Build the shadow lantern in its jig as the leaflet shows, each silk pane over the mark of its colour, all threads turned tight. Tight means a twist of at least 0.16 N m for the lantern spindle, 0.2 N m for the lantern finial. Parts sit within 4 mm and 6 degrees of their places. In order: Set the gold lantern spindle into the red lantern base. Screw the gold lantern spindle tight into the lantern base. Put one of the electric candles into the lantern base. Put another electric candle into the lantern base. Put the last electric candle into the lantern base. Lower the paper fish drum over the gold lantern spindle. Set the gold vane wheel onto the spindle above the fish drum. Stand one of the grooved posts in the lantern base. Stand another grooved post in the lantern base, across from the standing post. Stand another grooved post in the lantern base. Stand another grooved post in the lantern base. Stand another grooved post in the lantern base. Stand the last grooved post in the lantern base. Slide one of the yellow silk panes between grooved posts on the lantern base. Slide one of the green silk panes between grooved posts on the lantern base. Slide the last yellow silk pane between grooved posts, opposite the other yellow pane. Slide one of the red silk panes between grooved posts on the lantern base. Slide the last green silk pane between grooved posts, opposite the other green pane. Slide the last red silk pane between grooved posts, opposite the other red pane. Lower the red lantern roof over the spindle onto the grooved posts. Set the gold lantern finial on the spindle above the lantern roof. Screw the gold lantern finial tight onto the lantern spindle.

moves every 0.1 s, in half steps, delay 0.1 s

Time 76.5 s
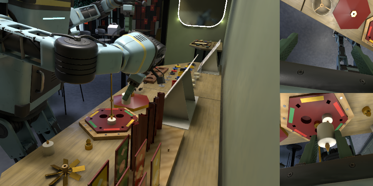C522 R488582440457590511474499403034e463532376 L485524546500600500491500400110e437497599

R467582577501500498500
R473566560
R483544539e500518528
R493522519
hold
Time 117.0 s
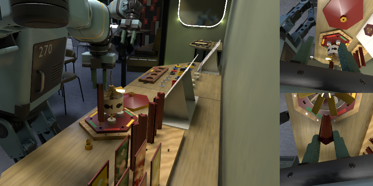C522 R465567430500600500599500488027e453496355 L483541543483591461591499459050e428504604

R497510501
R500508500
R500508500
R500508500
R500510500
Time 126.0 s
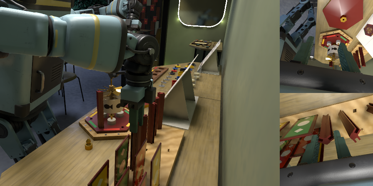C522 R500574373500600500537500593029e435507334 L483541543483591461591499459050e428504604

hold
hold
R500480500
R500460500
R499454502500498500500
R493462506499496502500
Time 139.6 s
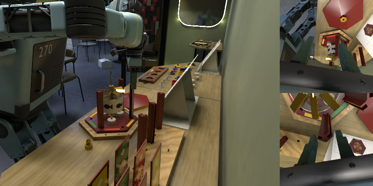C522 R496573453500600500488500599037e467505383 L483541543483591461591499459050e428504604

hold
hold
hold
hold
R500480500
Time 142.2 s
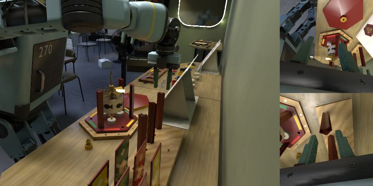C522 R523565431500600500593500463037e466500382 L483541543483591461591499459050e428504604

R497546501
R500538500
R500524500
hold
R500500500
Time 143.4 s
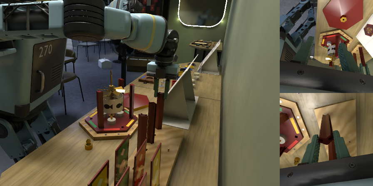C522 R523574431500600500593500463028e466505382 L483541543483591461591499459050e428504604

R498460499
R498452499e495470496
R491462501500494500500e495472496
R471480502500476500500
R448494502500456500500
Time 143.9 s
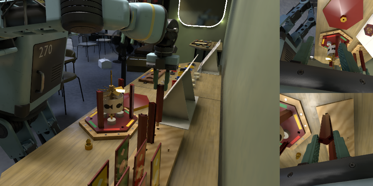C522 R522565431500600500594500467028e466500381 L483541543483591461591499459050e428504604

R416506503499430502500
R394506505499412502500e478488445
R386502507501406503500e477488449
R391502506500412504500e477492457
R419502506499432502500
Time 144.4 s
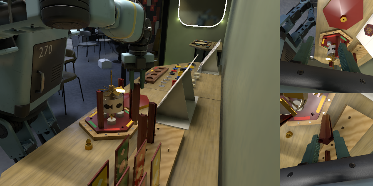C522 R497566432501600500593499537028e460497368 L483541543483591461591499459050e428504604

R447506504499454502500
R474506501501476503500
hold
R500500500
hold
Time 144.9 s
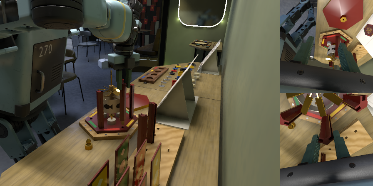C522 R487567433500600500578500563028e458497363 L483541543483591461591499459050e428504604

hold
R499504497498502499500
R500508496498504499500
R499508497500504500500
R501508498
R500508500
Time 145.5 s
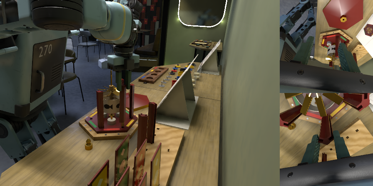C522 R487568432500600500579500561028e458497363 L483541543483591461591499459050e428504604

R500510500
R500512500
R500512500
R500510500
R500510500
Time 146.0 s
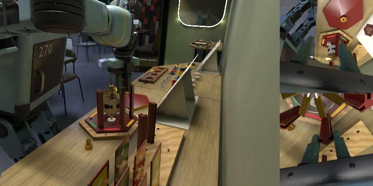C522 R487571432500600500579500561028e459499363 L483541543483591461591499459050e428504604

R500512500
R500512500
R498512499
R498508499
hold
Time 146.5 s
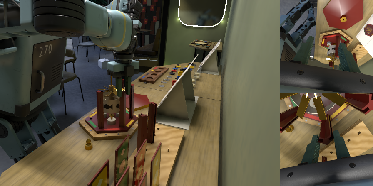C522 R487574432500600500579500561028e459501363 L483541543483591461591499459050e428504604

R500500500
hold
R500500500500500500510
R500500500500500500509
hold
hold
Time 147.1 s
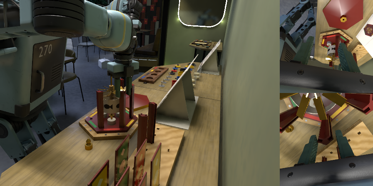C522 R487574432500600500579500561037e459501363 L483541543483591461591499459050e428504604

hold
hold
hold
hold
hold
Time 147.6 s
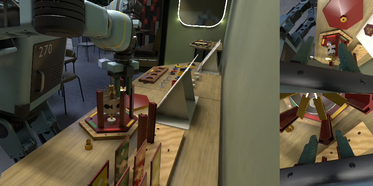C522 R487574432500600500579500561037e459501363 L483541543483591461591499459050e428504604

hold
hold
hold
hold
hold
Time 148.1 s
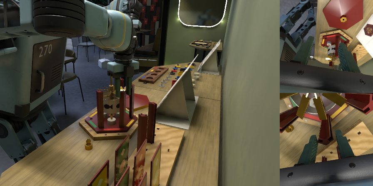C522 R487574432500600500579500561037e459501363 L483541543483591461591499459050e428504604

hold
hold
R500498500
R500482500
R501466498
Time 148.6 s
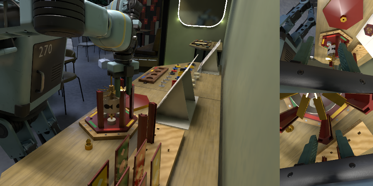C522 R487573432500600500579500561037e459500363 L483541543483591461591500459050e428504604

R503464493500504500500e493476495
R506474483500512500500
R517484459500526500500
R528488431500542500500
R535490411500554500500
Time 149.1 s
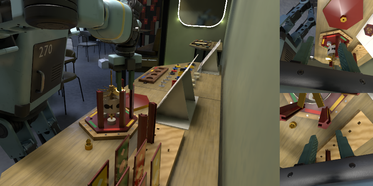C522 R490566424500600500589500545037e455497357 L483541543483591461591499459050e428504605

R540492400500562500500e464496453
R539494395500564500500
R538492397498564499500
R536494398498564499500
R534498404500560500500e473504471
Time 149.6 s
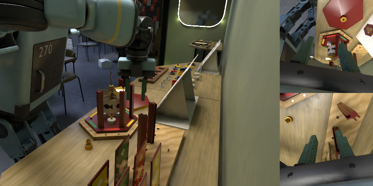C522 R501564396500600500599500487037e445498345 L483541543483591461591499459050e428504605

R525502426500546500500e483500483
R517502453498530499500
R508502479498514499500
hold
R500502500500500500500
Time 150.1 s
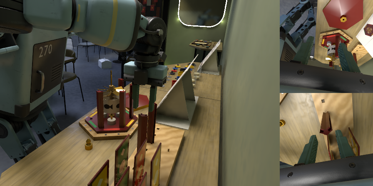C522 R505565385500600500593500463037e442498342 L483541543483591461591499459050e428504604

hold
R500504500
R500518500
R498536499
R498544499
R498540499
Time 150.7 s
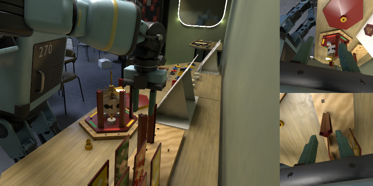C522 R505570385500600500593500463037e443501342 L483541543483591461591499459050e428504604

R500522500
hold
hold
R500500500500500500463
hold
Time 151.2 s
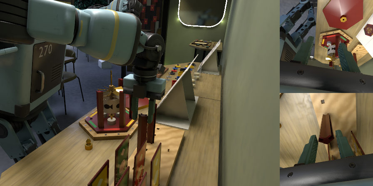C522 R505574385500600500593500463037e443502342 L483541543483591461591499459050e428504604

hold
hold
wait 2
R500480500
R499458502
R498450506500502500500e494472500
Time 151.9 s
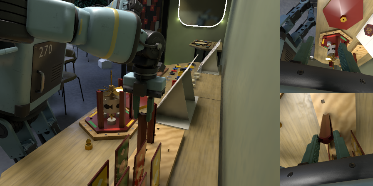C522 R505570385500600500593500463028e443501342 L483541543483591461591500459050e428504604

R494452511500504500500
R484448532500512500500
R471442555500522500500
R459434576503530499500
R453428587503534499500e503452520
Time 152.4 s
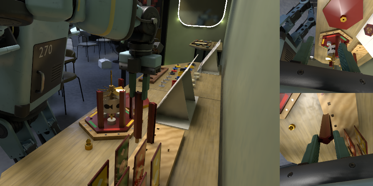C522 R499555396501600500586500449028e442493344 L483541543483591461591499459050e428504605

R449428590503536499500e505446527
R447428591500536500500
R445432590500536500500
R440438591502538501500
R436442591502540501500e507444550
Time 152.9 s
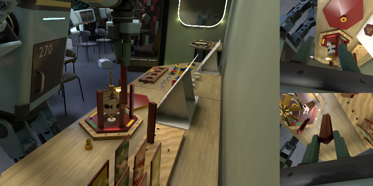C522 R484536420502600501565500424028e444479353 L483541543483591461591500459050e428504604

R429450589499540502500e502436556
R422470578498538506500
R419492564497536507500
R421528545497532507500
R424560533497530507500
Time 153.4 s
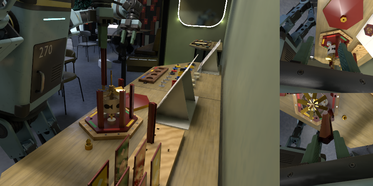C522 R463531439497600498536499407028e445467366 L483541543483591461591499459050e428505605

R437590526500526504500e519504529
R455608524502520501500
R470614523501516496500
R483610522503514493500
R492586516503510493500
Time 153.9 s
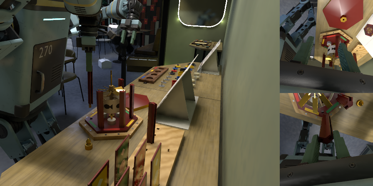C522 R451559446498600499518500402028e454472377 L483541543483591461591499459050e428505605

R497556509e519516530
R498526506501502498500
R499508502
hold
hold
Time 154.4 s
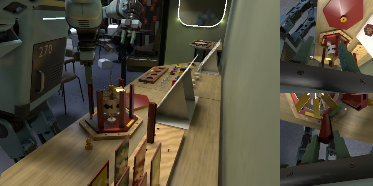C522 R451567447500600500515500401028e456474381 L483541543483591461591500459050e428504604

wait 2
R499500502
R499502504500502500500
R498504506
R499506504
R499508502
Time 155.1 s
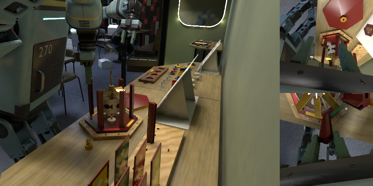C522 R450568448500600500514500401028e457474382 L483541543483591461591499459050e428504604

R500508500
R500510500
R500512500
R500512500
R500510500
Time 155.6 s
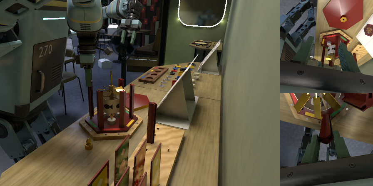C522 R450570448499600500514500401028e458475383 L483541543483591461591499459050e428504604

R500510500
R500512500
R500512500
R500510500
hold
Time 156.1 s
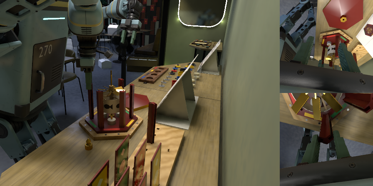C522 R450574448500600500514500401028e459478384 L483541543483591461591499459050e428504604

hold
hold
R501500498500500500510
R501500498500500500509
hold
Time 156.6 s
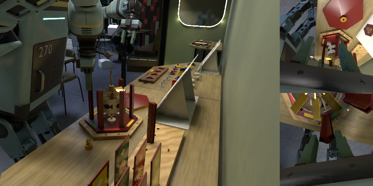C522 R450574448500600500514500401037e459478384 L483541543483591461591499459050e428504604

hold
hold
hold
hold
hold
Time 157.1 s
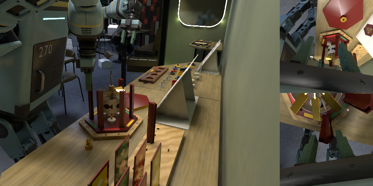C522 R450574448500600500514500401037e459478384 L483541543483591461591499459050e428504604

hold
hold
hold
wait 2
R499480502
R502460501500502500500
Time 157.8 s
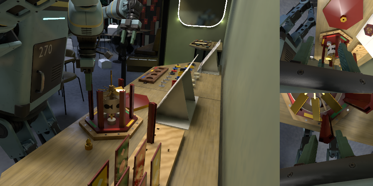C522 R450574448500600500514500401037e459478384 L483541543483591461591499459050e428504604

R511460493501512498500
R526472482500526500500e481480476
R554480465500552500500
R581484449500578500500
R596486438498594499500
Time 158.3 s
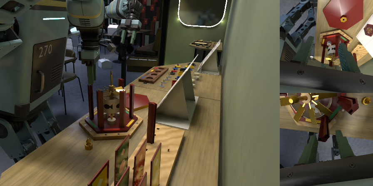C522 R459565443500600500485500401037e453473374 L483541543483591461591499459050e428504605

R602488433499600497500e480496463
R606492433499602497500e483496470
R606496433501602498500e494512476
R609500432499602497500e502528473
R609506432499600497500
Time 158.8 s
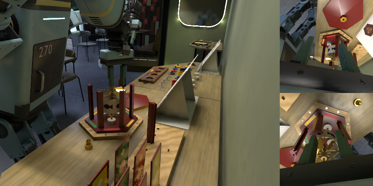C522 R487562425500600500411500454037e451476365 L483541543483591461591499459050e428504605

R606506433499598497500
R600506437499592497500
R578508452499570497500
R550508469500546500500e513510516
R525504486500524500500e507502511
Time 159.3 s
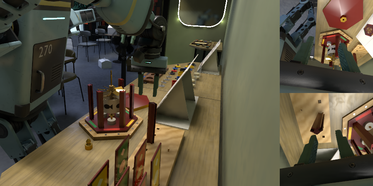C522 R512564409500600500405500531037e455482367 L483541543483591461591499459050e428504604

R508500496
hold
hold
hold
hold
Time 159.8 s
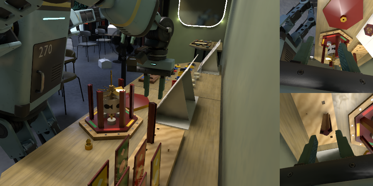C522 R514565408500600500407500537037e455482367 L483541543483591461591499459050e428504604

R501520503e506518496
R502540505e511536493
R501548503e512536496
R502538501
R500526500
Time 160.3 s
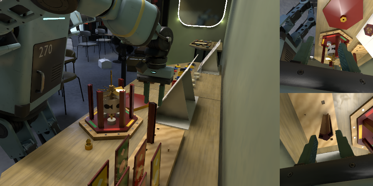C522 R514573409500600500407500537037e457488366 L483541543483591461591500459050e428504604

hold
hold
R498500499500500500463
hold
R500500500
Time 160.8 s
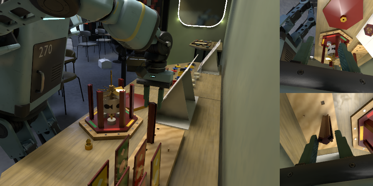C522 R514574409500600500407500537029e458489366 L483541543483591461591499459050e428504604

hold
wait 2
R500478500
R499456502
R496442505501498498500
R489438511501496498500
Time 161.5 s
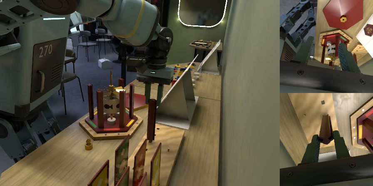C522 R514568409500600500407500537028e456485366 L483541543483591461591499459050e428504604

R478422526503488499500
R465408542504480500500e475452497
R454400555509474499500e471448498
R446402563513470499500e471452498
R440412574518466498500e474464495
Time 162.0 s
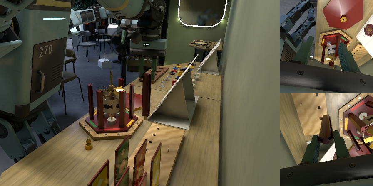C522 R506548417502600504403501524028e451476364 L483541543483591461591500459050e428504604

R434428584522462499500
R430442596525456501500
R425462604525454503500
R422488607519452505500
R420510605515452506500e530510541
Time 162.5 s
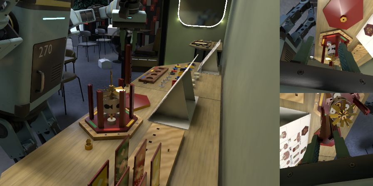C522 R488530440497597523401501486028e447471364 L483541543483591461591500459050e428504604

R424538595506456502500e533508555
R428560584496460499500e534506568
R436584564488466493500e531504576
R445600545481472489500e527502587
R453608527476480485500e521500591
